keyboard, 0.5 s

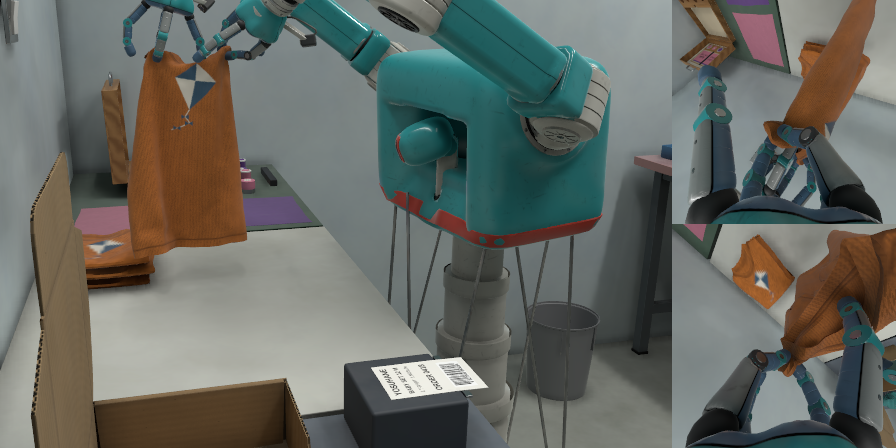R -293 81 1238, -27 96 -9, 24 -2 -97, 2, tips 0 1 121, 75 0 122, 0 17 120, -40 0 123. L -179 80 1271, -64 65 40, 55 76 -35, 0, tips 0 -1 121, 83 0 119, 0 -15 125, -76 0 121. Base. Camera 484, 0 28 96, 100 0 0

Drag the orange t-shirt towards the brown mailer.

R> d32 f14 w11 i1 e3 l4 x2 L> d34 f14 w5 k7 e2 l6 x1
